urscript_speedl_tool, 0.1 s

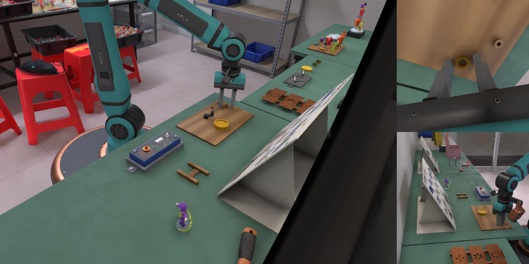R 143 546 990, 0 100 0, -100 0 6, 31. Camera 570, 4 57 82, 100 -6 0

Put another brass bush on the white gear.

speedl(in_tool([0.000, 0.000, 0.000, 0.00, 0.00, 0.00]), a=5)
rq_move(254)
